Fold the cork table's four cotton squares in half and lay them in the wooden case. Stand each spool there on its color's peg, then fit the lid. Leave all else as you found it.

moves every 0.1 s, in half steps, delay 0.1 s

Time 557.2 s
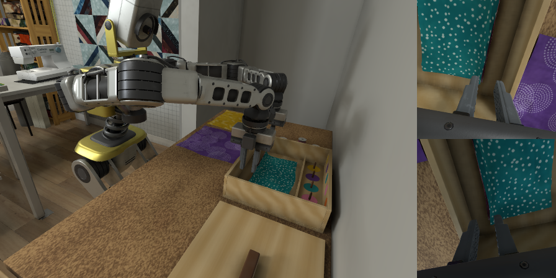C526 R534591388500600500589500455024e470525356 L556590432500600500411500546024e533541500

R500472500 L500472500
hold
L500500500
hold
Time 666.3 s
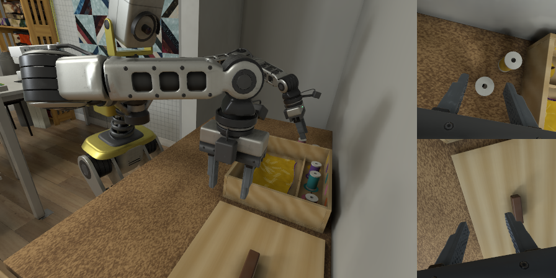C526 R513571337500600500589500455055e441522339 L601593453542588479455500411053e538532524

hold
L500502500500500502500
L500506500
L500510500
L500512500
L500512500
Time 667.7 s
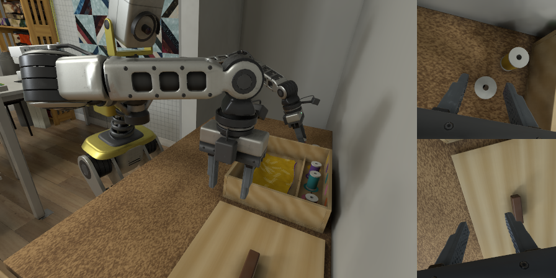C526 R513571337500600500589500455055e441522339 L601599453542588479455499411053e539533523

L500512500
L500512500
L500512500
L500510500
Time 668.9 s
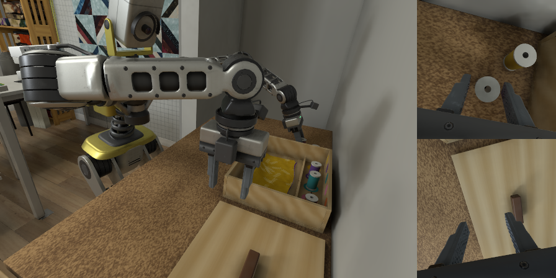C526 R513571337500600500589500455055e441522339 L602603453542588479456500410041e540535522

L500500500500500500494
hold
L500500500500500500494
hold
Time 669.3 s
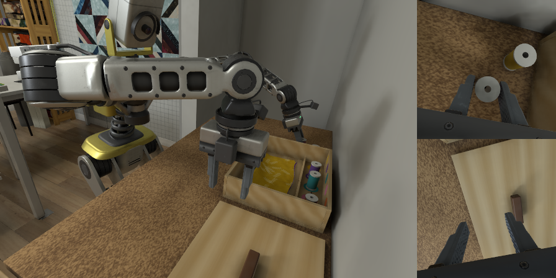C526 R513571337500600500589500455055e441522339 L602603453542588479456500410030e540535522

L500500500500500500494
hold
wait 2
L502492500
L502484502
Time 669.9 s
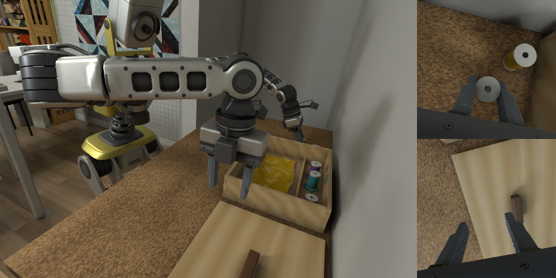C526 R513571337500600500589500455055e441522339 L602603453542588479456500410030e540535522

L500480502
L500478500
L500474500
L500472500
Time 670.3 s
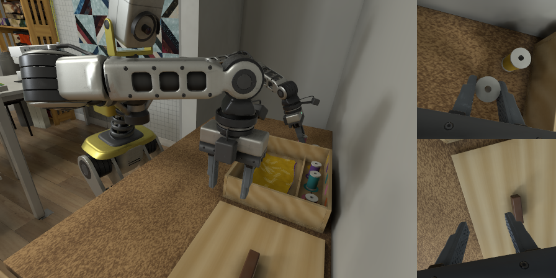C526 R513571337500600500589500455055e441522339 L602599453542588479456500410030e539534523

L500470500502502500500
L502466500
L500462498500500500500
L499458494
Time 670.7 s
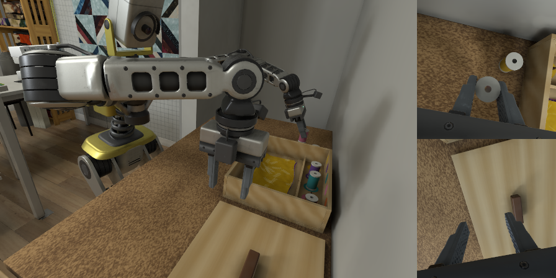C526 R513571337500600500589500455055e441522339 L602592453541589479455500411030e539532523

L497454490
L498454484
L496466479
L495482475
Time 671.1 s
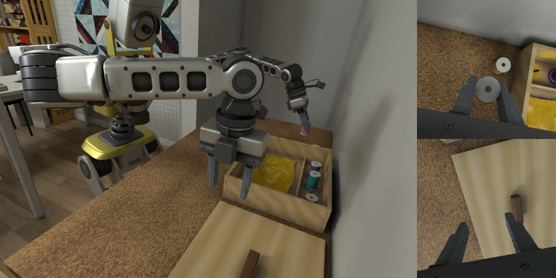C526 R513571337500600500589500455055e441522339 L601582450542588479455500411030e539530522

L493494469
L490496461
L487498452e510484465
L484498446e511482459
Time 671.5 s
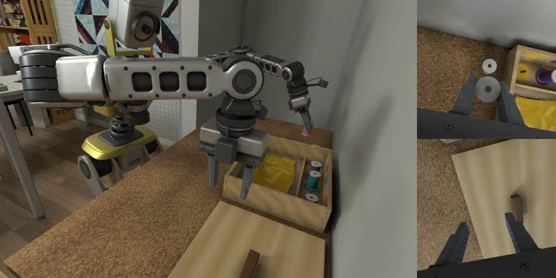C526 R513571337500600500589500455055e441522339 L600580443542589479455500411030e540528518

L483498440e511484453
L481498437
L479500435
L479500435
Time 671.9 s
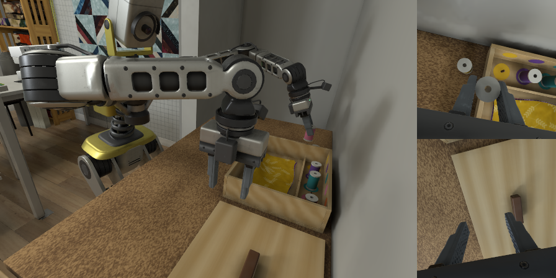C526 R513571337500600500589500455055e441522339 L596580430542589479455500411030e543525508

L481498435
L481498437
L481500437e500488446
L481500439
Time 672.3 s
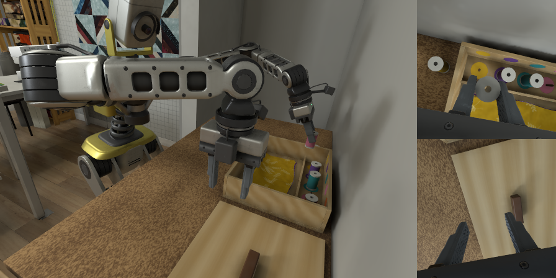C526 R513571337500600500589500455055e441522339 L591580416541589479455500411030e544523496

L481500437
L477502435
L477502433
L478502431
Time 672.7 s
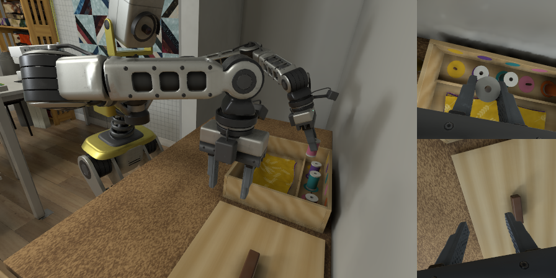C526 R513571337500600500589500455055e441522339 L587580402541589479455500411030e544522484

L477502433
L479504437e485500440
L482502444
L484502450
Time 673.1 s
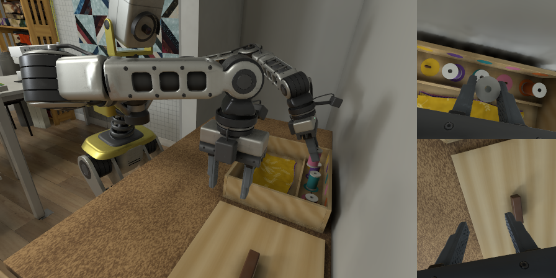C526 R513571337500600500589500455055e441522339 L582581388541589479455500411030e542523470

L487506458
L492506467
L495504473
L496504479
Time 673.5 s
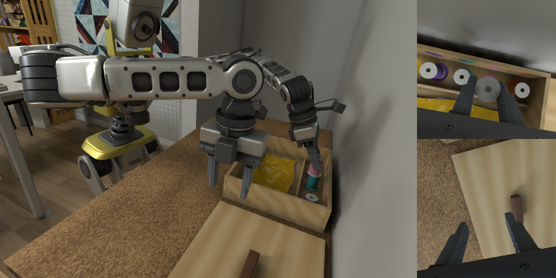C526 R513571337500600500589500455055e441522339 L580582379541589479455500411030e539525461

L498508486
L501512490
L503520492500500498500
L501526494
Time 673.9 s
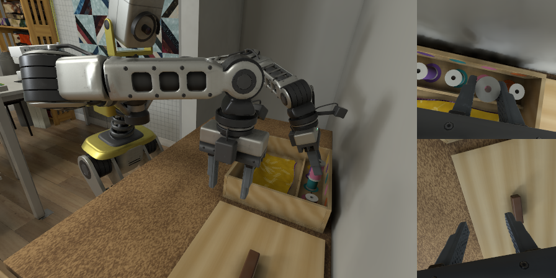C526 R513571337500600500589500455055e441522339 L580584376542589479455500411030e537527457

L501530494
L502528496
L500526498
L500520498
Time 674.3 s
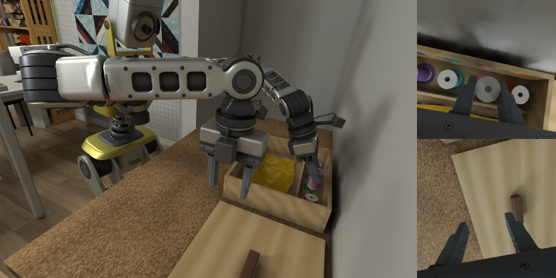C526 R513571337500600500589500455055e441522339 L580590375542588479455500411030e537530455

L500512500
hold
L500500500
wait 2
L500502500
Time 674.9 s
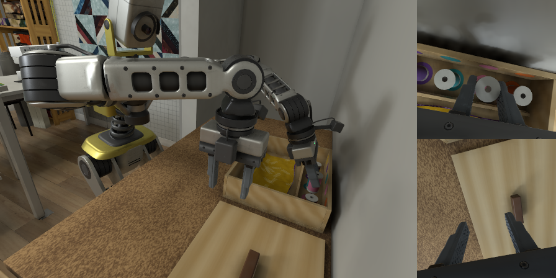C526 R513571337500600500589500455055e441522339 L580593375542588479455500411030e537532455

L498506500
L498510500
L498510500
L500510500
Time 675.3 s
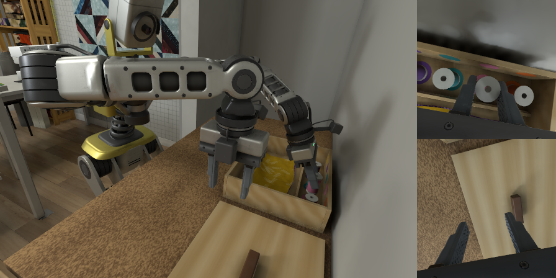C526 R513571337500600500589500455055e441522339 L580594375542588479455500411030e538532455

L500510500
L500512500e498500498
L500512500e498500498
L500510500e500504500
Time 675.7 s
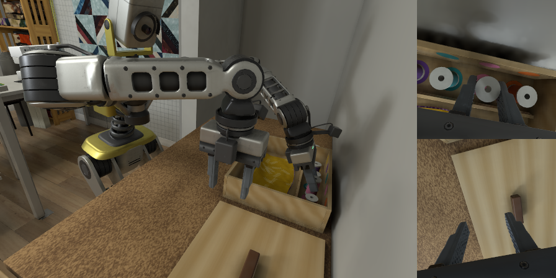C526 R513571337500600500589500455055e441522339 L580597375542588479455500411030e538533455

L500510500e500504500
L500512500
L500512500
L500512500
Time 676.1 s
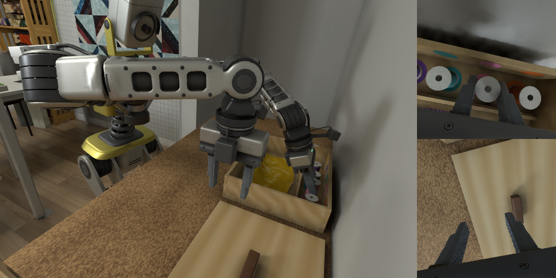C526 R513571337500600500589500455055e441522339 L580599375542588479455500411030e537534454

L500510500
L500508500
L500506500
L500504500
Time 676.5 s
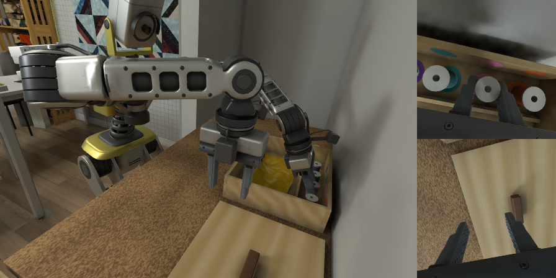C526 R513571337500600500589500455055e441522339 L580601375542588479455500411030e538535454

hold
hold
L500500500500500502512
hold
hold
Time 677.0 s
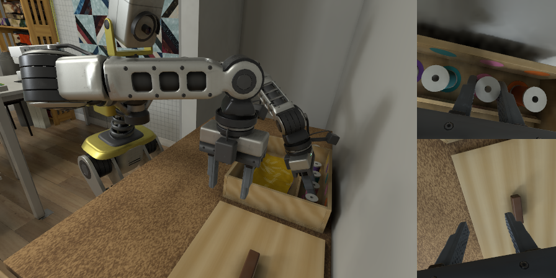C526 R513571337500600500589500455055e441522339 L580601375542588479455500411041e538536454

hold
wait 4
L498492500
L498482500
L498476500500500498500
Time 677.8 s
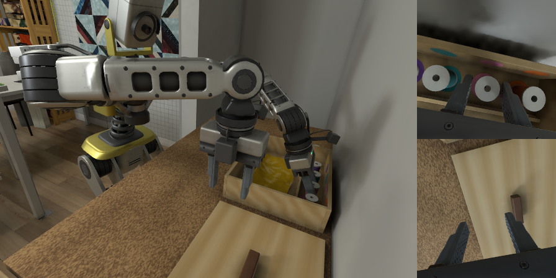C526 R513571337500600500589500455055e441522339 L580600375541589479455500411042e538535454

L498474502
L498470502
L498468504498500500503
L495466507
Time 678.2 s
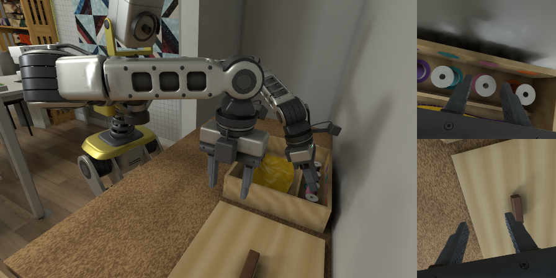C526 R513571337500600500589500455055e441522339 L579594375542588479455500411042e538532455

L492464513500500500503
L492466521e504468521
L495470530e507470531
L502482534e510482535
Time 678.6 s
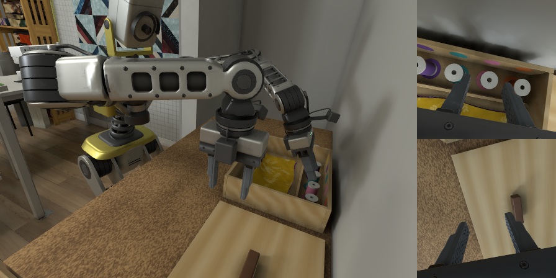C526 R513571337500600500589500455055e441522339 L578587379542588479455500411048e539527459

L510492537
L519496542
L527496549
L532498554
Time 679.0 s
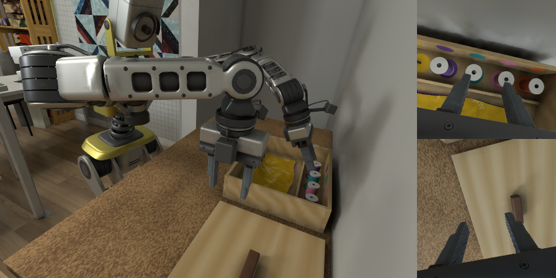C526 R513571337500600500589500455055e441522339 L580585388542588479455500411048e541524468

L534498558
L534498558e508494551
L536498558
L534500558
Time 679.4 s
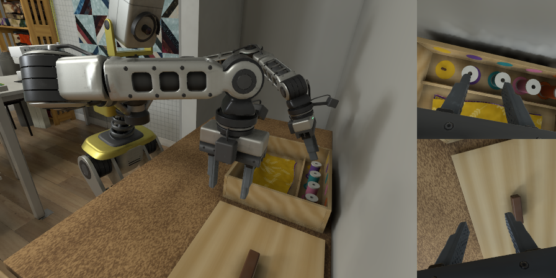C526 R513571337500600500589500455055e441522339 L587584400542588478455500411048e544524479

L534500558
L532500558
L534502558
L533504560e499500544
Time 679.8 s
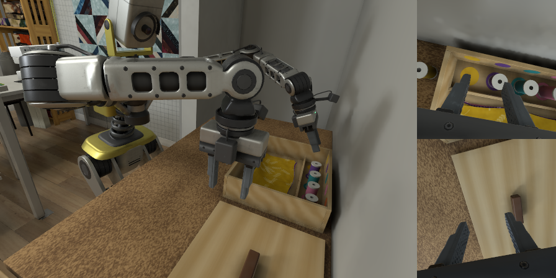C526 R513571337500600500589500455055e441522339 L595584413542588479455500411048e545525490

L533504560
L534502558
L532504556
L527506547
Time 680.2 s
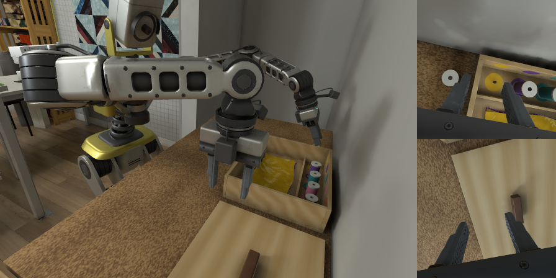C526 R513571337500600500589500455055e441522339 L602585426542588479455500411048e545526499

L524506541
L518508532
L515508528
L512506519
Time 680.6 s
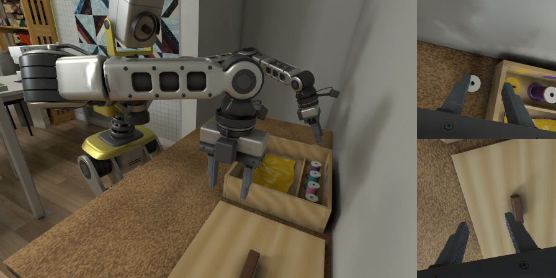C526 R513571337500600500589500455055e441522339 L607586434542588479455500411048e544529505

L508508515
L505514511
L503520508
L503524506
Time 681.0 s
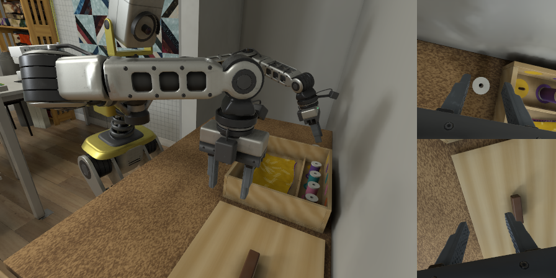C526 R513571337500600500589500455055e441522339 L608589437542588479455500411048e544530507

L502522504
L502512502
L500504500
hold
